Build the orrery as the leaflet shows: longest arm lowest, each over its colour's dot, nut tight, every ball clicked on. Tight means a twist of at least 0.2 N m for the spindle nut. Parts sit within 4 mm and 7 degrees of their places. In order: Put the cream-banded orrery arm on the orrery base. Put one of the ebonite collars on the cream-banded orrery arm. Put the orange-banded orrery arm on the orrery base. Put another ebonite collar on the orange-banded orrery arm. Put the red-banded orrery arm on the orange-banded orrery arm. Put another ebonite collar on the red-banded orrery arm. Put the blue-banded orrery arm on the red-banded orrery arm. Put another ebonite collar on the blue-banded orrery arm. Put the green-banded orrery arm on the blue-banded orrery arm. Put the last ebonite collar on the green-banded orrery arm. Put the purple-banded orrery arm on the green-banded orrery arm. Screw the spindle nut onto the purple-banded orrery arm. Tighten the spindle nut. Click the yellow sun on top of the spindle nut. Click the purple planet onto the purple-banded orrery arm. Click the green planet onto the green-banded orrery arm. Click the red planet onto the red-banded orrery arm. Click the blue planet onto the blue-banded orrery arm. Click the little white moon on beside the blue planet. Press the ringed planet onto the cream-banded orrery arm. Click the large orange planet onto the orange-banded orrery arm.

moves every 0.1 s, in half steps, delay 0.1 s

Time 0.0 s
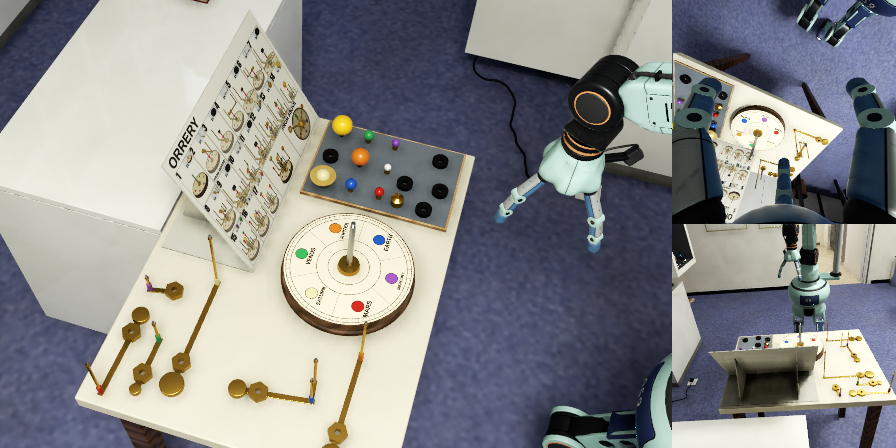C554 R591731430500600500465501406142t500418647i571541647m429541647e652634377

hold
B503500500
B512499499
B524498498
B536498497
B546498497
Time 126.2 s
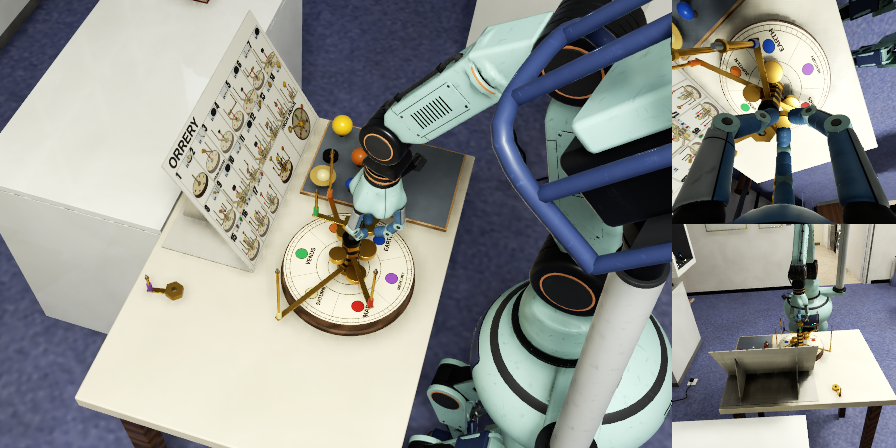C554 R524769446496600502519502402012t500485644i512507644m488507644e572637416

R498508501
hold
hold
hold
R498510501500496500500
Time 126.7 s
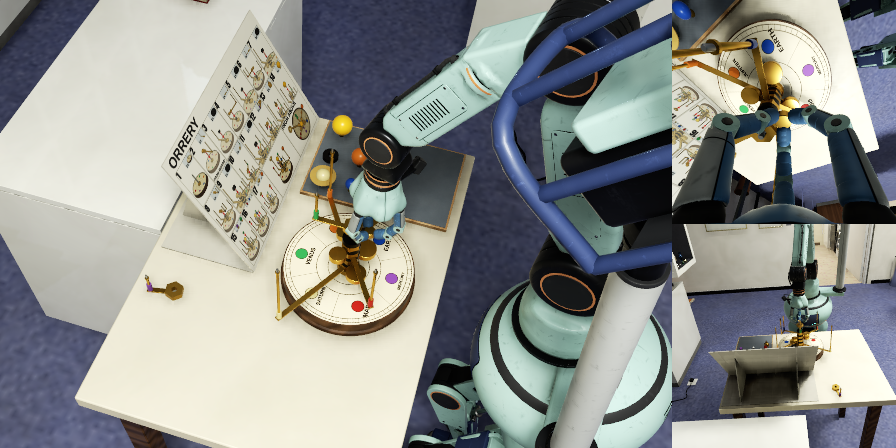C554 R524770446496600502519502402012t500485644i512507644m488507644e571638417

R500520503500494500500
R500524503500492500500
R501522502501492502500
R502516503501488502500
R501510504500486500500i468480471
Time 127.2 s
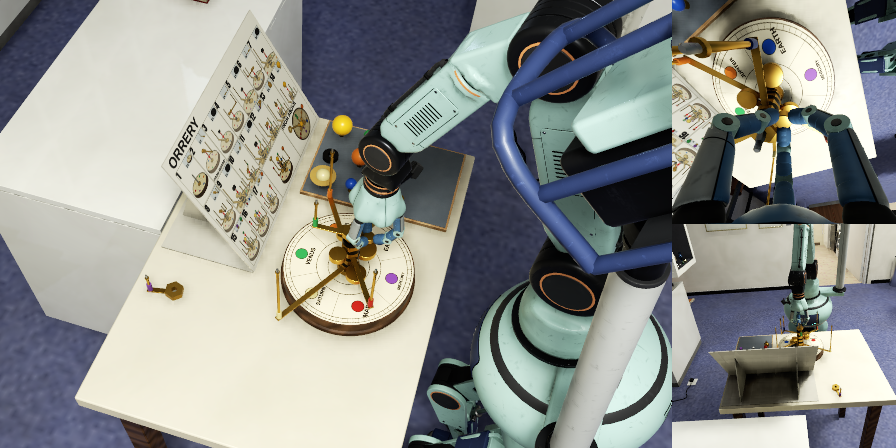C554 R524776446496600502526503403012t500485644i512507644m488507644e567639419

R500506503
hold
R500502500
hold
R500500500500498500500
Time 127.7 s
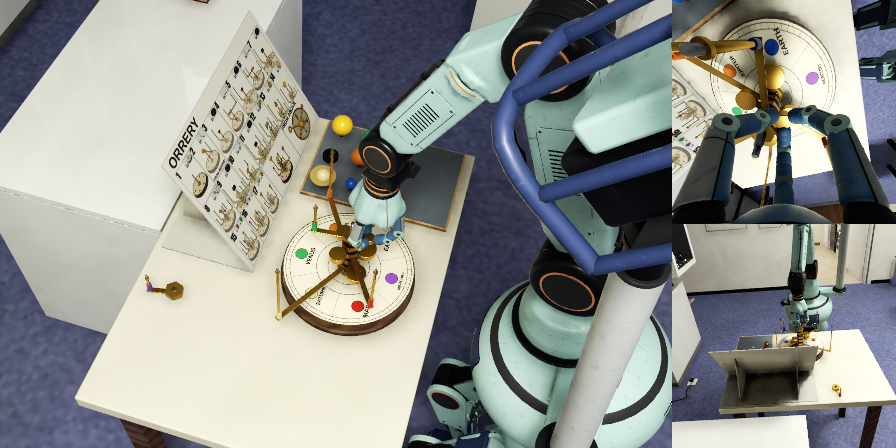C554 R524777446496600501531503405012t500485644i512507644m488507644e566640420

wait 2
Rt500526483i470481475m531481473
Rt500521488i476485482m525484480
Rt500516492i482488489m519487487
Rt500512495i487491493m514489491
Rt500510495i489493494m511491493
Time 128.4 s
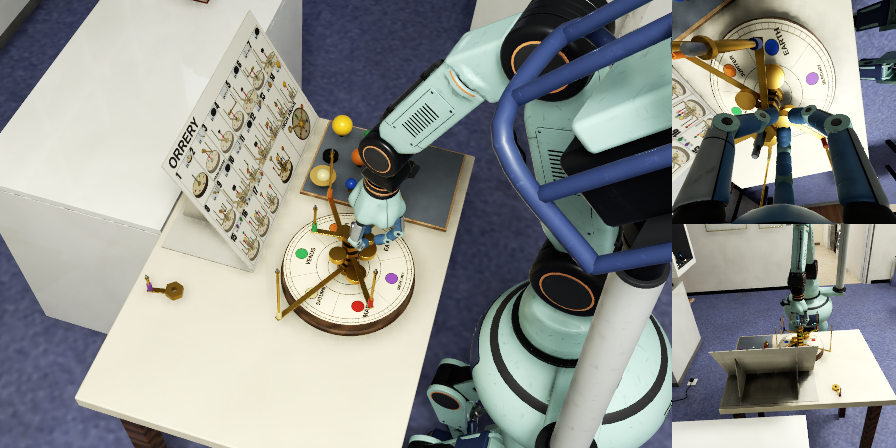C554 R524777446496600501531502405013t500484645i513507644m488507644e566640420

Rt500509496i491494495m509492494
Rt500507497i493496497m507494496
R500500500500502500500t500506497i494496497m506494496
Rt500505498i496497498m504496497
R500502500500502500500t500502499i498499499m502498499
Rt500499500i501500500m499500500
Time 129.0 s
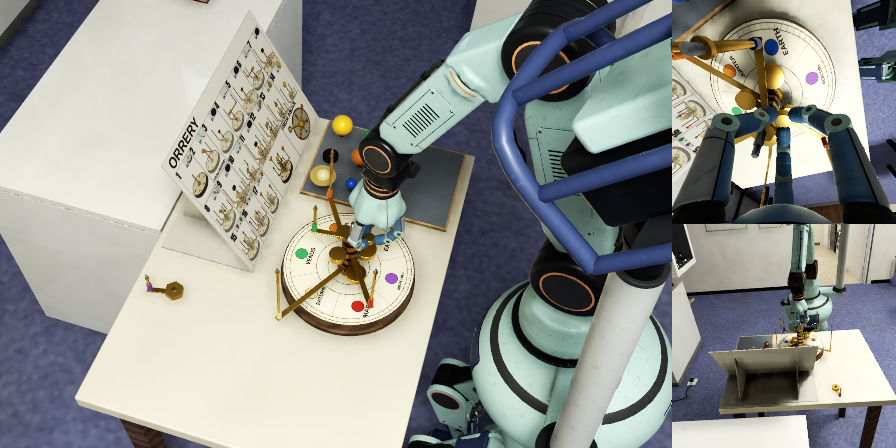C554 R524777446496600501530503405015t500483645i514507645m487507645e566640420

Rt500498500i502501500m498501500
R500500500
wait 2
Ri501501500m499501500
Rt500499501i502502501m498501501
hold
Rt500499501m498501501
R500496500t500499500m498501501
R500480500t500499500i501501501m499501501
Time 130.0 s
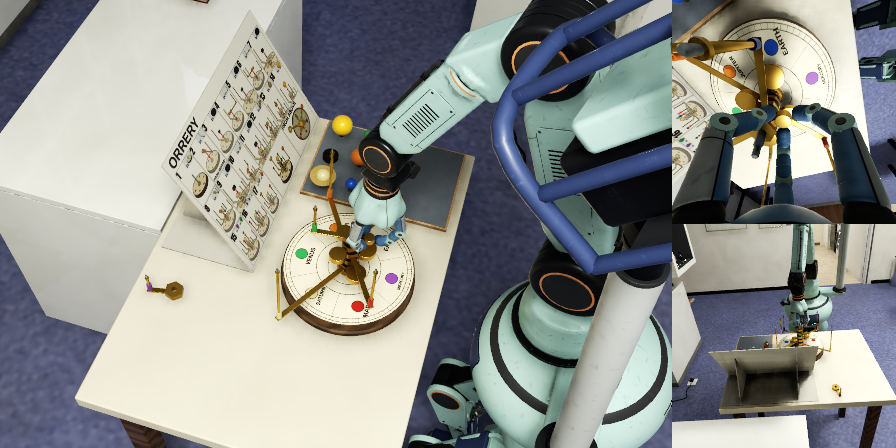C554 R524777446496600501530503405023t500480646i517509646m483509646e566640420

R500460500t500499500
R500438503i501501500
R497422507500502500500t500494500i505503500m495503500
R495420521500508500500t500492500i507504500m493504500
R492428537497516500500m494504500
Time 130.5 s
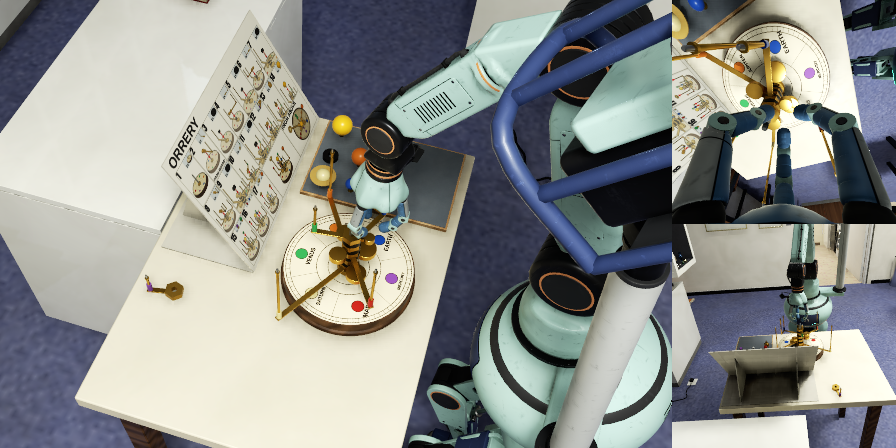C554 R524764447496600502529503404028t500478647i519511647m481511647e576636414

R487446561497526500500
R481464580499532498500
R480482588499536498500
R480496588499536498500
R481500590499536498500
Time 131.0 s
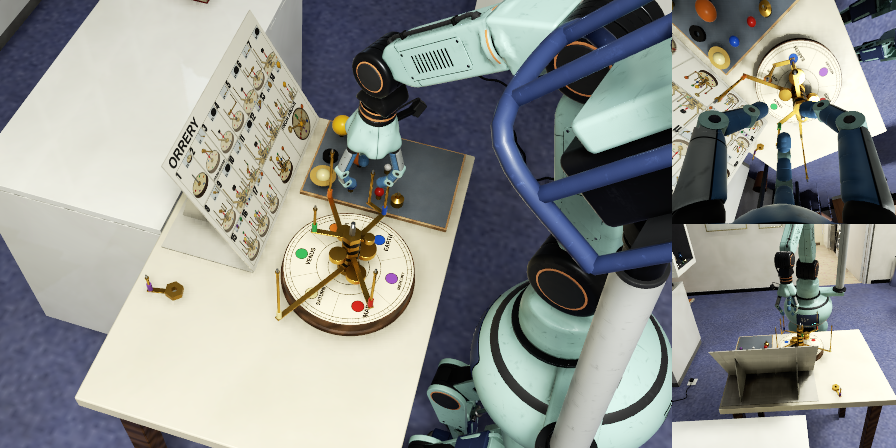C554 R521751464496600501505501400041t500471647i525514647m475514647e576637416

R481502590499536498500
R481502590500536500500
R481502590502536499500
R481502587500536497500
R481502587500536500500
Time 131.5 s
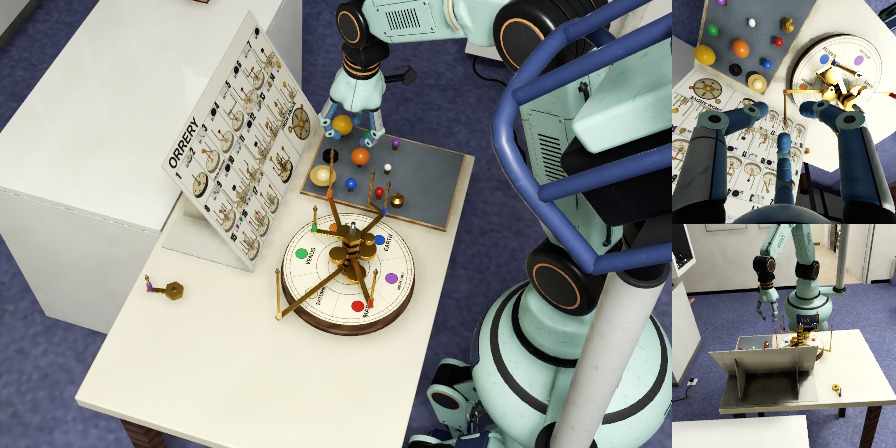C554 R516751488498600500471500404042t500471647i525514647m475514647e565643431

R481504590500536500500
R481510587500536500500
R482528582502534499500
R484548573502530499500
R487568554500520500500
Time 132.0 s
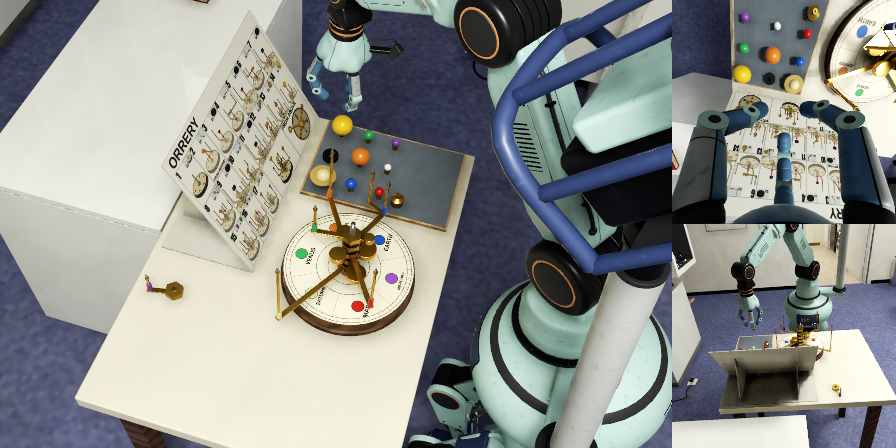C554 R511754512499600500441499419042t500471647i525514647m475514647e557654448

R492582533501512502500
R496588515503506500500
R500590503
R499590498
R499590498
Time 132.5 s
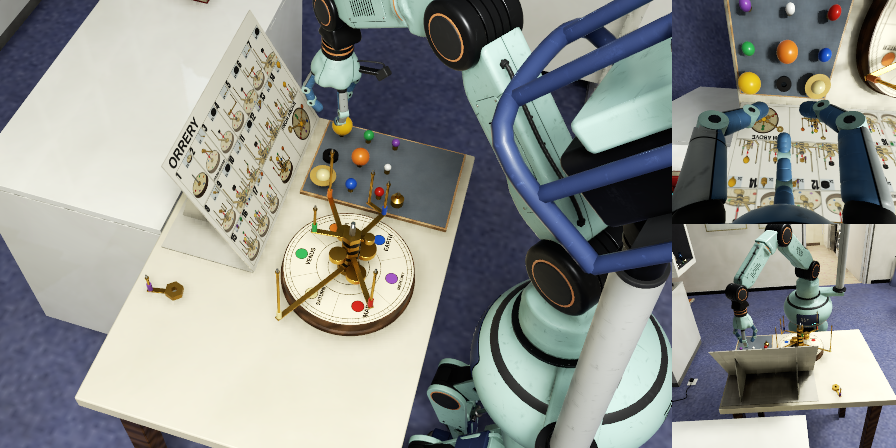C554 R509776520500600500432500426042t500471647i525514647m475514647e550667459

R500592500
R500588500
R500572500
R500554500
R500528500
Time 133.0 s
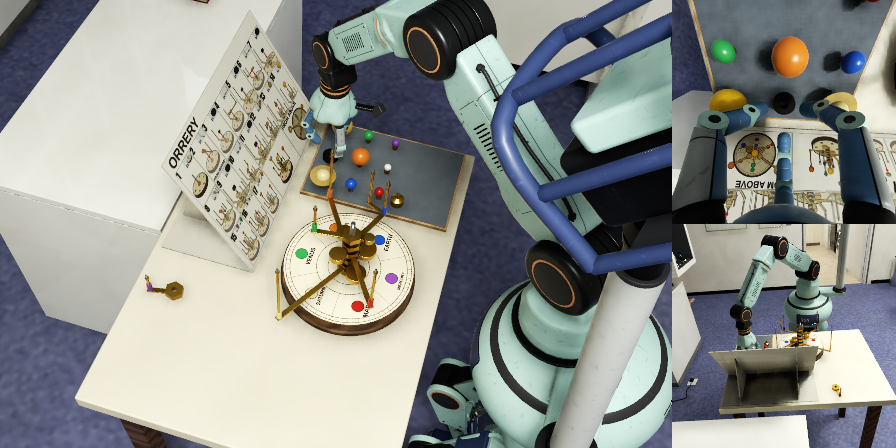C554 R508799520500600500433500426042t500471647i525514647m475514647e545679466

hold
hold
R502506499
R503514498
R502520499499500498500
